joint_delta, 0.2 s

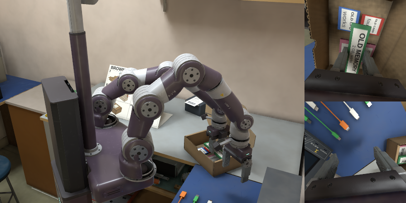R joints 19 14 25 102 0 39 -21, 407 -309 140, 1 0 -100, -3 100 0, 92. L joints -30 52 13 64 -1 51 -59, 508 -70 61, 0 1 -100, 100 1 0, 39. Torso joints 672. Camera -271 -989 874, 40 81 -44, 90 -44 -1

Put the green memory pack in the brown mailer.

R500500500500501501499500 L502527509489505474496461
